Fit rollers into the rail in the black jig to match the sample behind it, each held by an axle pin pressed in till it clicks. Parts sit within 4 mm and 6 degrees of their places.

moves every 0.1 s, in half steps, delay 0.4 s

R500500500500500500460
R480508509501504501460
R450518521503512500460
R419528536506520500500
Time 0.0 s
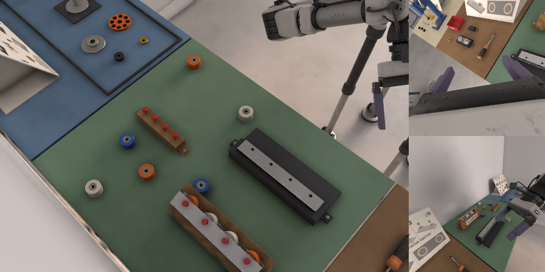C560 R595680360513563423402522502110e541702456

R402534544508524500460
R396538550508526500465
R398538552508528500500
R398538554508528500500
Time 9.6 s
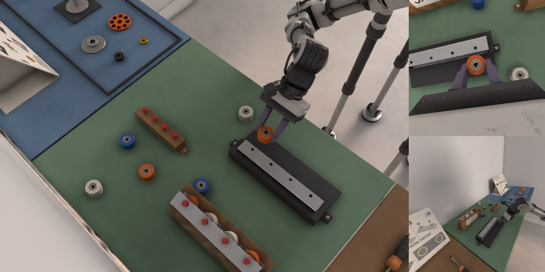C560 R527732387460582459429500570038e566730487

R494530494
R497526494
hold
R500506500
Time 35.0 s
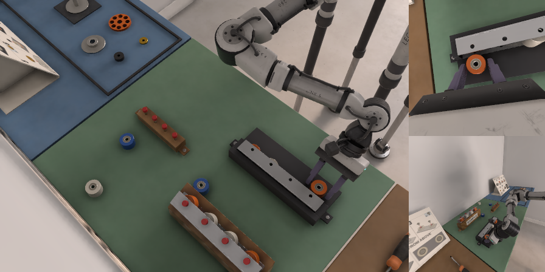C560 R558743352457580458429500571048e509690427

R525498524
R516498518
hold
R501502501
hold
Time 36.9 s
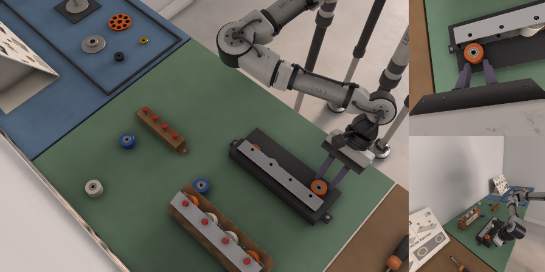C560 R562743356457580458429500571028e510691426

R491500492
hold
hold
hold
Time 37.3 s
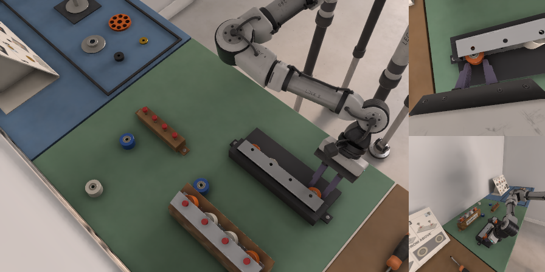C560 R557743351457580458429500571028e509690427

hold
R499466510500500500529
R492434520500502500500
R461428529499504501500
R426448534
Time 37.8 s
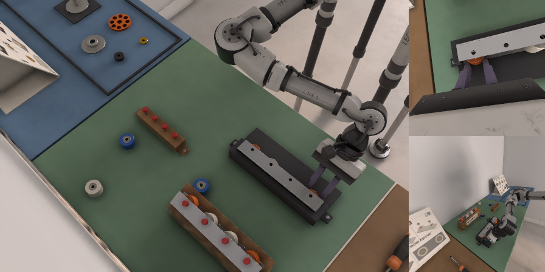C560 R556743349457580458429500571028e509690427

R396474533500504500500
R386490532500504500500
R383500529500504500500
R383500529500504500500
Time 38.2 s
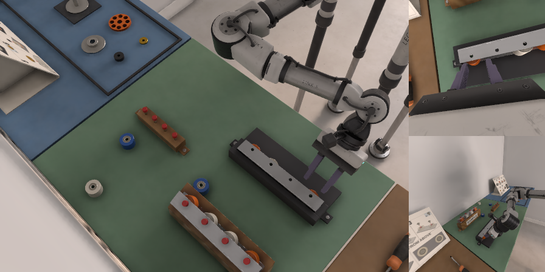C560 R555734352457580458430500571040e506685430

R382500528500504500500
R382500525499504501500
R382500522
R382500519501504501500
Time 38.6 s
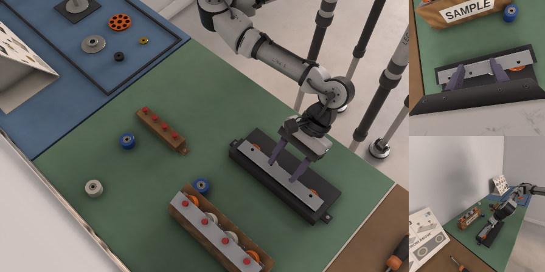C560 R532730359456579459432500573057e498682451

R380500515
R380502510500504500500
R380500507
R381500502499504501500
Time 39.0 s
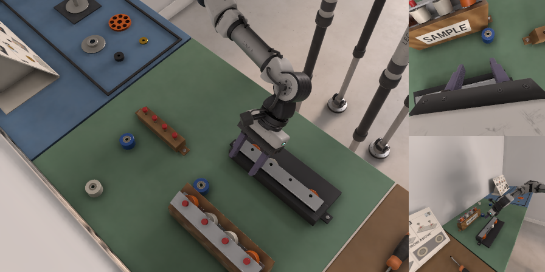C560 R511729364454579459434500575057e495680469

R380500498
R381500494499504501500
R381500491e498492487
R381500488
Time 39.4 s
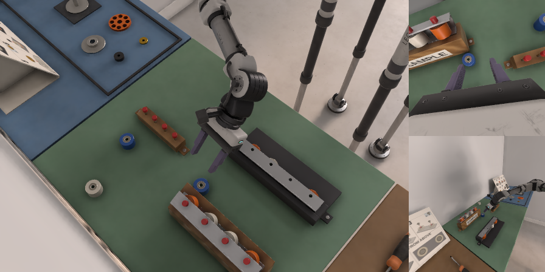C560 R484730367453579461436500576057e496679478

R379500487500504503500
R381500486
R382502484499504501500
R387506485
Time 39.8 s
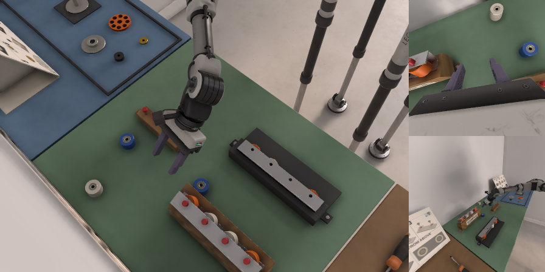C560 R460730366452579461437500578057e495678478

R411522483499504501500
R439536486
R471532489501504501500
hold
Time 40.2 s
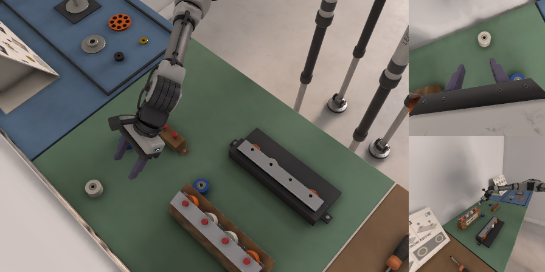C560 R435730363451578462439500579057e495678470

hold
hold
hold
hold
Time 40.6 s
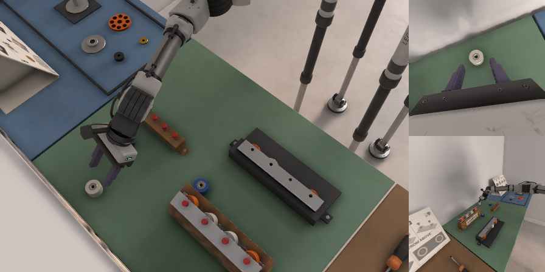C560 R421735361449578463441500581057e496682460

hold
hold
R501500499
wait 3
R491516492
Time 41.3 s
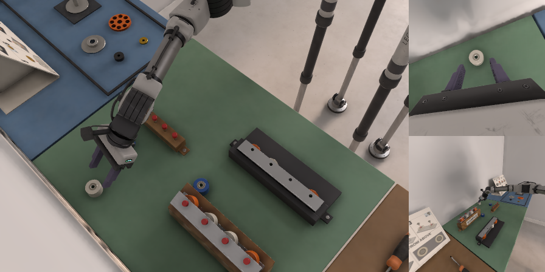C560 R421735361449578463441500581057e496682460

R483530486
R480540483499500499500
R481536485
R484532488
R486528489
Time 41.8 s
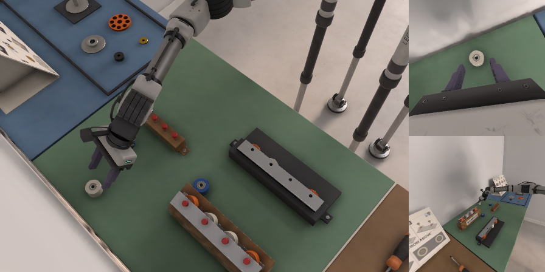C560 R421736360449578463442500581057e496682459

R491518495
hold
hold
hold
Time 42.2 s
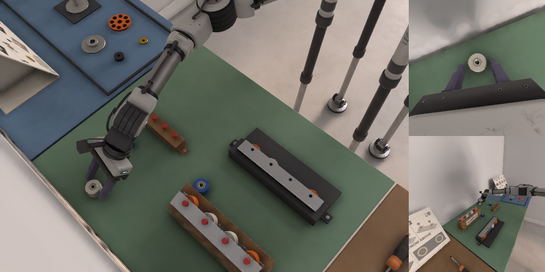C560 R417744357449578463442501581057e498686452

hold
R499500501500500500460
R499500501500500500460
R500500500500500500460
hold
R500500500500500500460
R500500500500500500490
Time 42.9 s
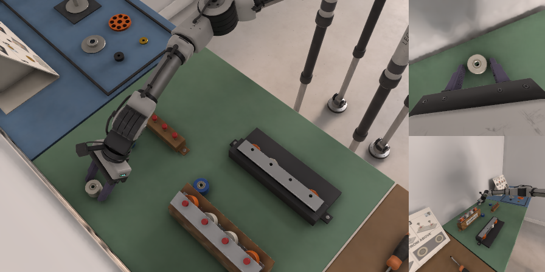C560 R416746356449578463442501581057e499687450

R500488500500500500490
R500468500500500500490e494480506
R500448500e492468509
R500442500e493466510
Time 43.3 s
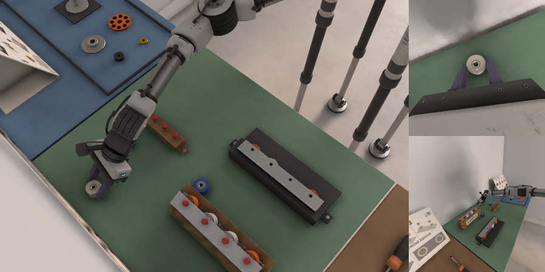C560 R416745356449578463442501581039e499687450

R514444503
R533446509500498500500
R563458516
R590478525500496500500
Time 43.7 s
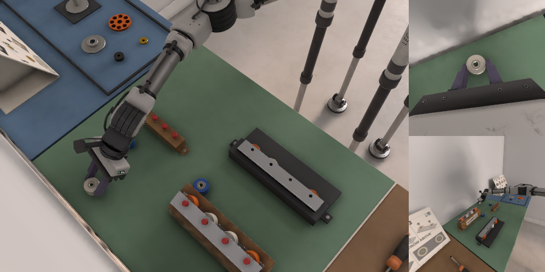C560 R416742356449578463442500581039e498684451

R608496529500496500500e493492582
R612502530500496500500e497492578
R615502527500496500500e500494564
R617504529500496497500e503500558
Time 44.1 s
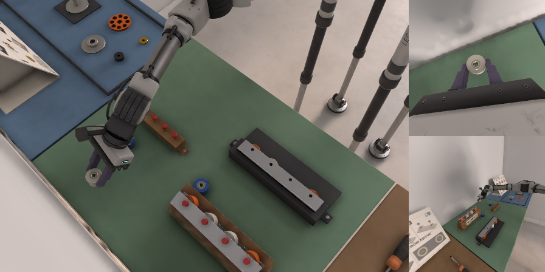C560 R421730357449578462441500581039e496679459

R615502527500496497500e504500551
R615502524501496499500e504502540
R616502520500496500500e503504528
R618502516500496500500e502500518
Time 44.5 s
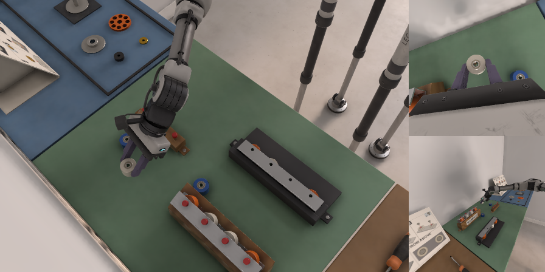C560 R444729364450577461439500579039e495677474

R618502513500496500500
R619502509501496499500
R618500505501496499500
R619500500500496500500
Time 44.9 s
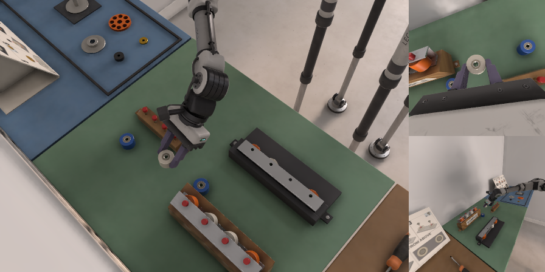C560 R467729369451577460437500577039e496678482

R617500496500496500500
R617502493
R617502490500496500500
R617500488500496500500
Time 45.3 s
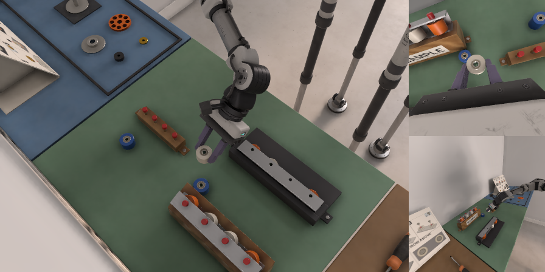C560 R491729371452577459434500576039e496678482

R616500486500496500500
R616500486
R616508486500496500500
R609516485500496500500
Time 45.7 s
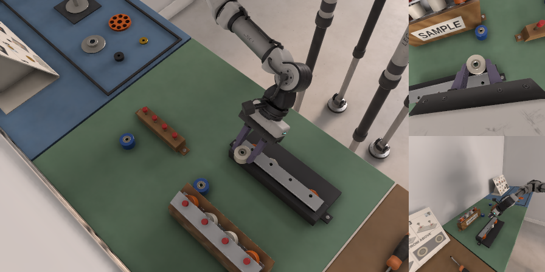C560 R514729370453577458433500574039e495680472

R585532487500496500500
R545546488500496500500
R513546493
R498534496
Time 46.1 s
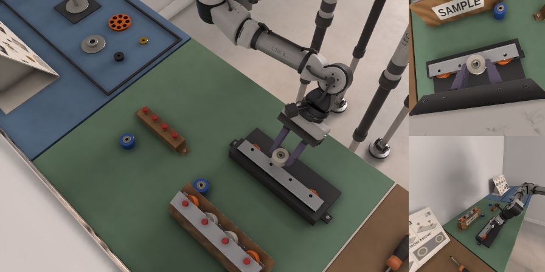C560 R538730368454577457431500572039e498683453

R497518497
hold
hold
R500500500
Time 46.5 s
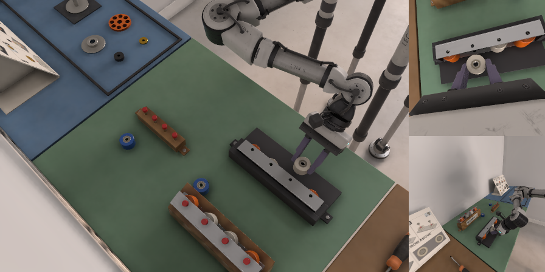C560 R549738365455577456429499571039e501688442

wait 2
R496502493
R490506487500498497500
R490510487
R494510492
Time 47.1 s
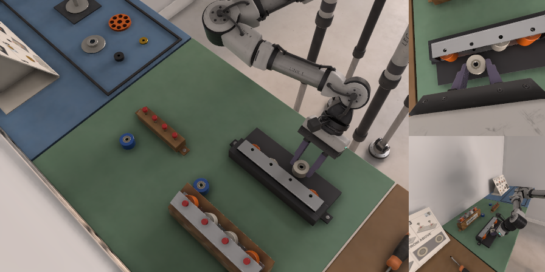C560 R549740365455577455429499571039e501689442

R498506496
hold
hold
R500500500500500500510
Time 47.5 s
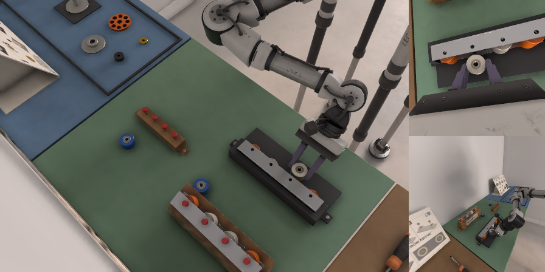C560 R547741363456578455429500570039e501689443

R500500500500500500509
hold
hold
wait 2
R501500501
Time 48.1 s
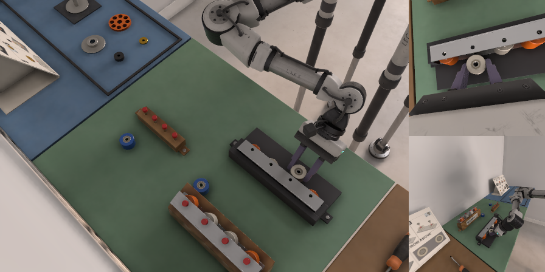C560 R547742362456578455429500570039e501690443

R510500510
R520500519
R525500524
R520500522
R512500514
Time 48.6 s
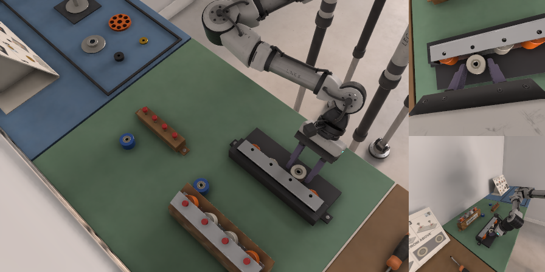C560 R547742363456578455429500570048e501690443

hold
hold
hold
R499500499500500500480
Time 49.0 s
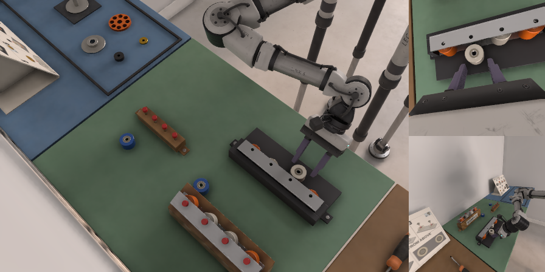C560 R551742367456578455429500570048e502691442

hold
hold
hold
hold
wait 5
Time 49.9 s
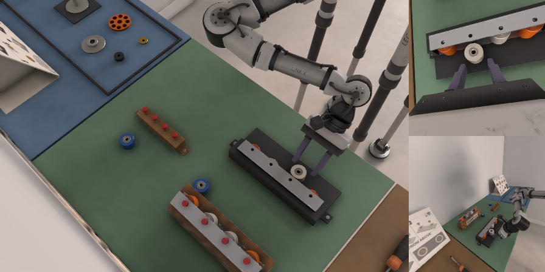C560 R551742367456578455429500570048e502691442

R496500493
R484500482
R475500474
R473500474
R477500478
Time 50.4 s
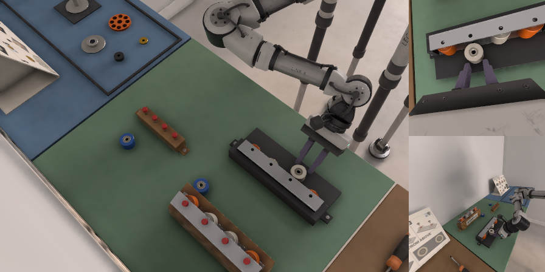C560 R551742367456578455429500570028e502691442

R481500482
R488500489
hold
R499500499
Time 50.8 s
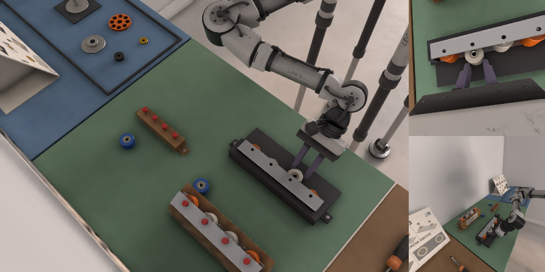C560 R548742363456578455429500570028e501690443

hold
hold
hold
R499468513500502500500
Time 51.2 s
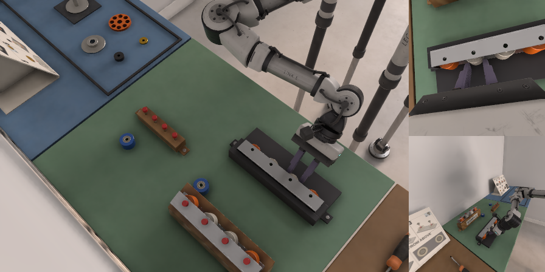C560 R545742360456578455429500570028e501689444

R489440529501502499500
R456438541501504499500
R420460548
R395478549503504497500
R389488549
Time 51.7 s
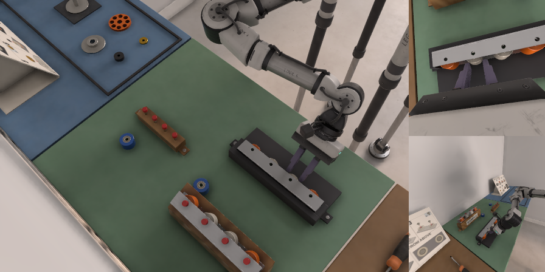C560 R545738362456578455429500571028e501688444

R388492548503504497500
R388492548
R388492548503502500500
R388492548503502500500
